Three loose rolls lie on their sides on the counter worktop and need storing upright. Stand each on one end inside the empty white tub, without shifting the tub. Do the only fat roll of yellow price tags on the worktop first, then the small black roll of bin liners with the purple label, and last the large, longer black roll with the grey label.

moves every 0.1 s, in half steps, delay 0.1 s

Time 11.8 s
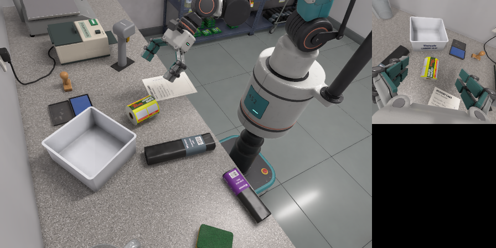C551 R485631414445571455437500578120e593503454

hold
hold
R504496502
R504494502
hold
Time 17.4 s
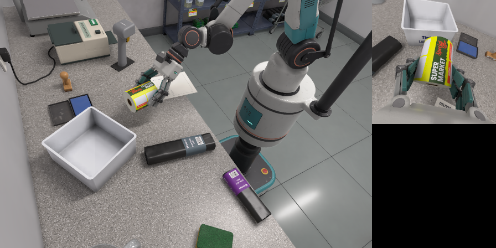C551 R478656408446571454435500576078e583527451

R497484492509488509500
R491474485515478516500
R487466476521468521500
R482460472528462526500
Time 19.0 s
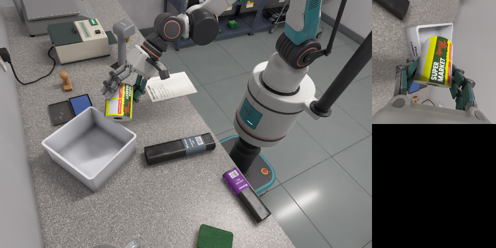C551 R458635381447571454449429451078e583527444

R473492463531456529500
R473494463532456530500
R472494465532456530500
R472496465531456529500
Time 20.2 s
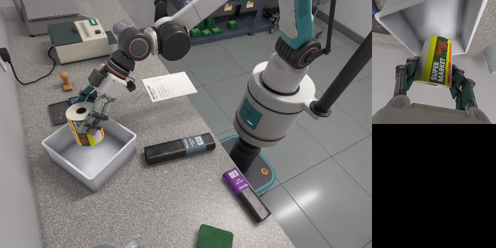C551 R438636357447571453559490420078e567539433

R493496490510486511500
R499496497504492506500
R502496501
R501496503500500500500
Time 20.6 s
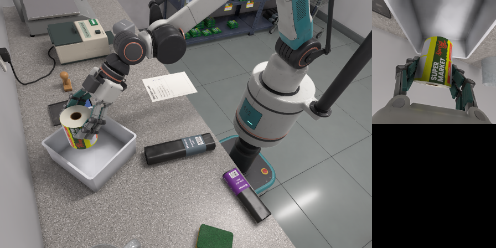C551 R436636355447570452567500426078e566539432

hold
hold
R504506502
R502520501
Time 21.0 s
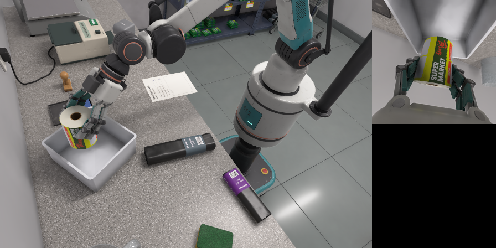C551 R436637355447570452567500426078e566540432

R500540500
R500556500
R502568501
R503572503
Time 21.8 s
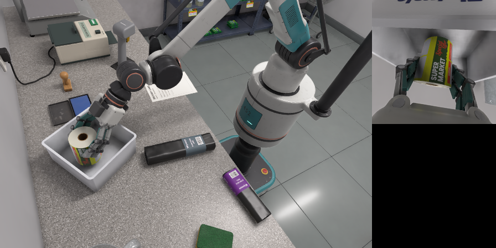C551 R436661354447570452567500426078e555550427

R502510501
R501502503
R501502503
hold
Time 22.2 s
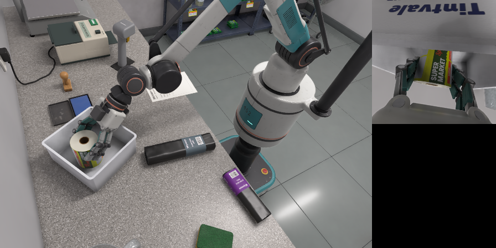C551 R436664354447570452567500426078e554551426

hold
R500504500500500500519
hold
hold
hold
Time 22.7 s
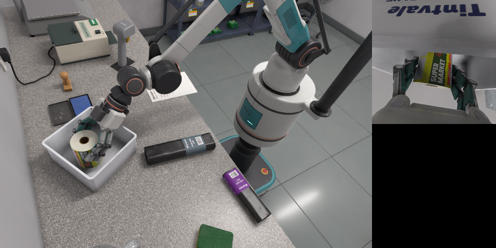C551 R436665354448570452567500426092e553552426

R503494503
hold
R505490504
R506482505
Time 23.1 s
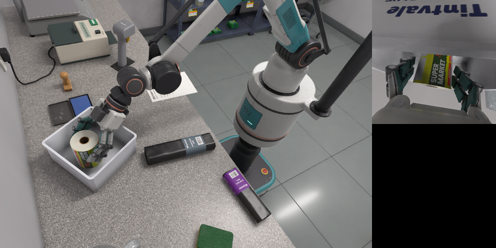C551 R436665354447570452567500426097e553552426

R511466509
R515448516
R520434518
R527428519500498500500
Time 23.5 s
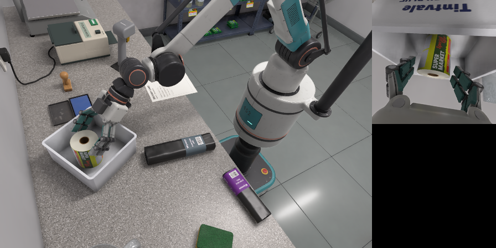C551 R439656356448570452567500426097e558547428

R539434516500492500500
R557448510500486500500
R576466502500476500500
R596484495502466501500
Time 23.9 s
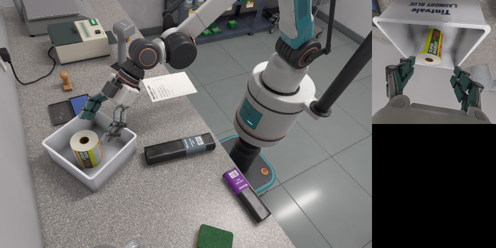C551 R449644359452571448573500432097e568538433

R610496491502460501500
R618502488501458498500
R619506486501458498497
R619508486501458498500
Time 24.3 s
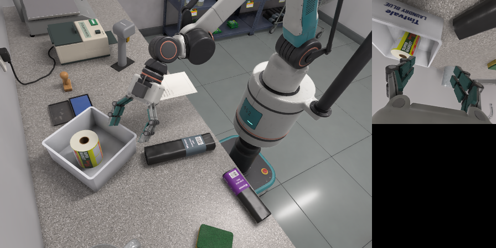C551 R473643357469571437590501456097e577531437

R619510486501456498500
R619510486501456498500
R617510485501456498500
R618512483503456499500
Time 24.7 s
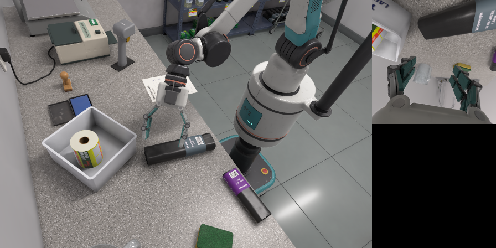C551 R502646353493572431600501490094e585528439

R619514486503456499500
R619514486503458499500
R617514485501458498500
R617514485501456498500
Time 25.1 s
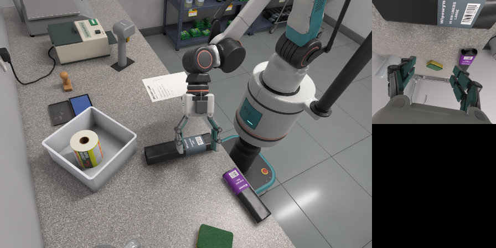C551 R525649349511573433598501518094e588527438

R611514487503458499500
R600512488503464499500
R581510491501470498500
R555506494501480498500
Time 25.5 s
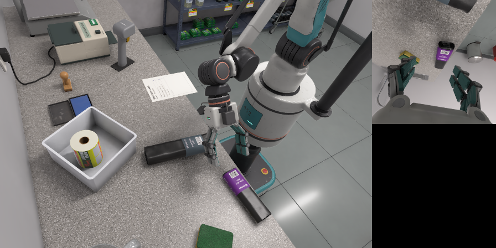C551 R550653346531574441588501547094e592526434

R529502498501488498500
hold
hold
hold
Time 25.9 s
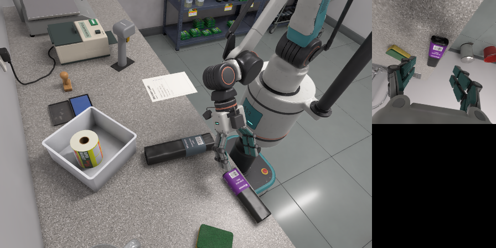C551 R553653345535574443585500552094e592527433

hold
R504506500
R507518494
R509534489
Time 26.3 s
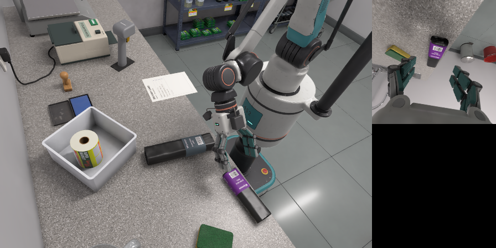C551 R554655345535574443585500552094e591527433

R513548486
R514556484
R514556484500500500487
R510546487
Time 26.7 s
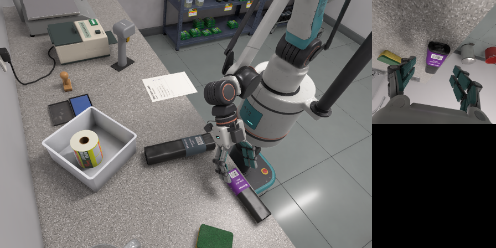C551 R557666341535574442586500552094e585532425

R509534491
R506520496
R503508499
hold
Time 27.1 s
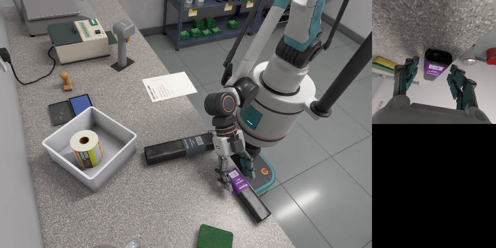C551 R558674338535574442586500552081e580537418

R501498503
R501498503500500500461
hold
hold
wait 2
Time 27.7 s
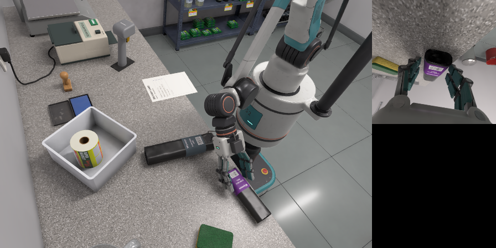C551 R558674338535574443586500552055e579537417

hold
R501496503
R501488503
R501478503
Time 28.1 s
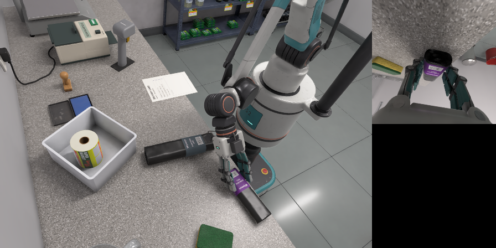C551 R558674338535574443586500552055e579537417

R501462503
R501448503
R501440503
R501438503
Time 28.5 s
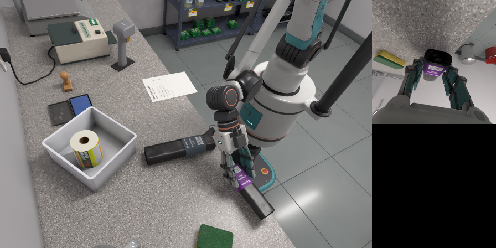C551 R558665338535575443585500552055e584533422

R501452503
R501468503
R499484502
hold
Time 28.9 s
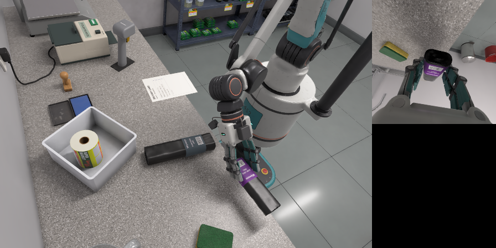C551 R558656338535574443586500552055e591528429

R501496503
hold
R501496503
hold
hold
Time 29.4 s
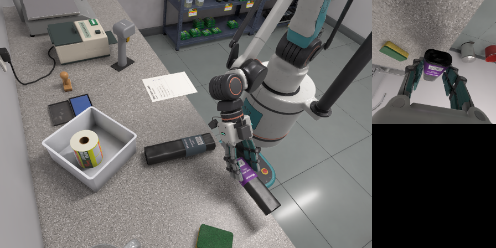C551 R558656338535574443586500552055e591528429

R498496504
hold
hold
hold
R489490506495498506500
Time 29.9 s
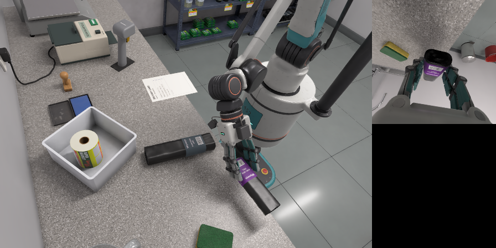C551 R558656338535574443586500552055e591528429

R473482507489496515500
R447468511485494528500
R425458514481492542500
R410450519479490550500
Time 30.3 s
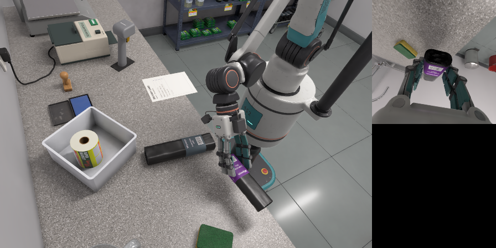C551 R549652340525574438582518555055e593527432

R403446520482490558500
R401444519489490563500
R401444519495490564500
R402444522500490564500
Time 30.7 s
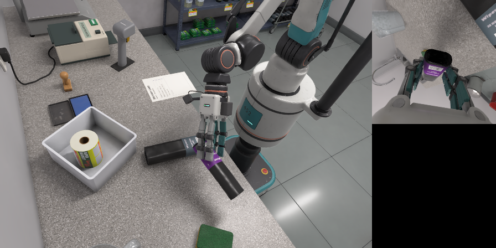C551 R528641343499573431560555558055e599523441

R402444522506488564500
R405446521513488563500
R405446521521490560500
R406448523526490558500
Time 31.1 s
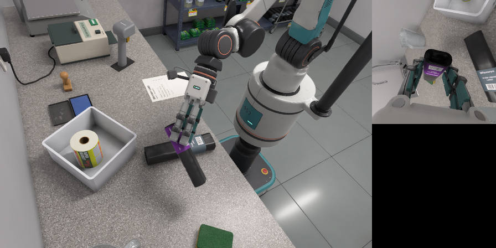C551 R504628348468571437519570569055e604521446

R406450523530488555500
R406454523536488551500
R406460523542490548500
R406468523546488545500
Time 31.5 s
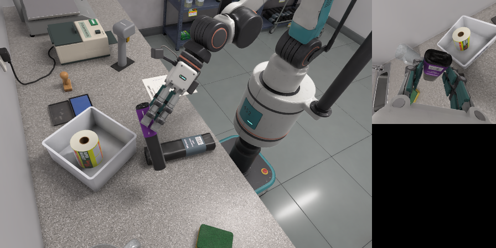C551 R483619353446570453488549586055e602522445

R408478524548488539500
R412490524549490533500
R425502521543492526500
R447508515531494519500
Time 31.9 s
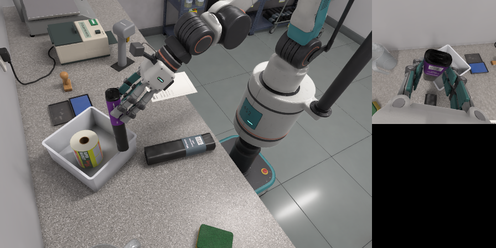C551 R464617357432568472472512595055e594525439

R471506511521496512500
R488502508511498505500
R498500504504500502500
R501498503
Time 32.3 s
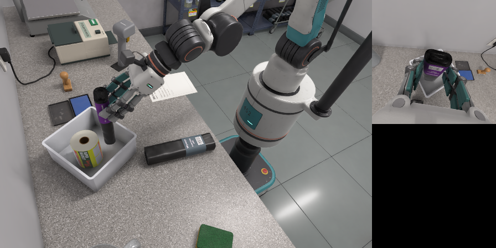C551 R460619358429567478470500595055e591526437

hold
R501498503
R501506503
R500520504
R500542504
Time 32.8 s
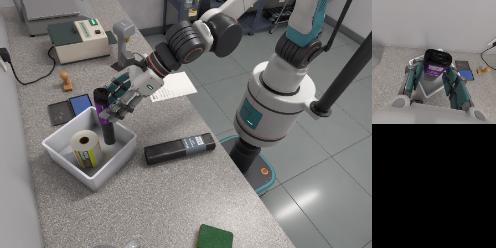C551 R460620358429567478470500595055e591526436

R500560504
R499570502
R501574503
R503566503
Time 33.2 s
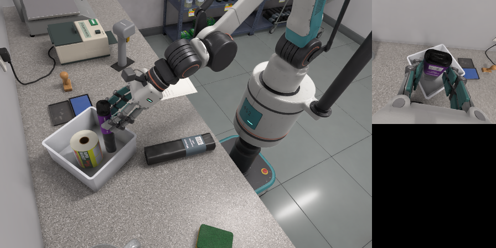C551 R459633358429567478470500595055e585529432

R503552503
R503534503
R501520503
R501510503
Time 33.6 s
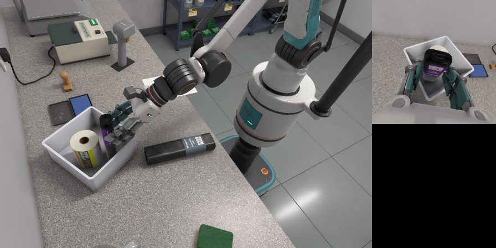C551 R459645358429567478470500595055e579534427

R501504503
hold
R501500503502500501500
hold
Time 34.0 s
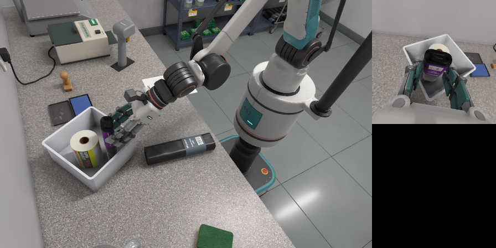C551 R460647358429567478470500595055e578534427

hold
R499502502501500498518
hold
hold
hold
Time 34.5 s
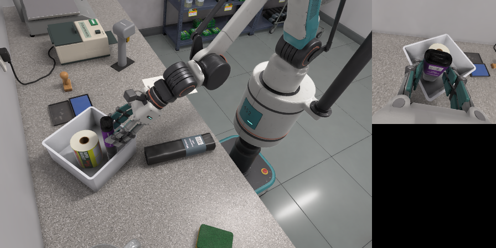C551 R459647358429567478470500595060e577534427

R503494503
R510488507
R520480509
R535466514
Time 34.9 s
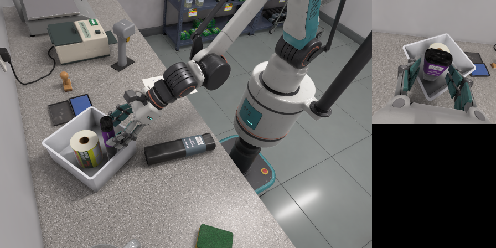C551 R461647359429567478470500595073e580533428

R549454518
R563456520
R572468521501500498500
R582492522502498496500
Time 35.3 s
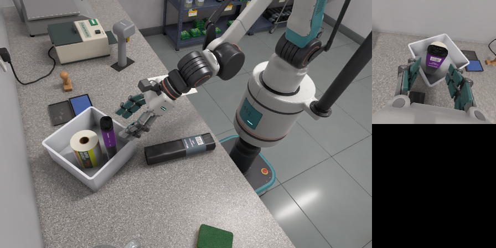C551 R470639362429567478470500595073e588528433

R594516521503498493510
R601536519502498490500
R607548520503498488523
R609552521503498488500
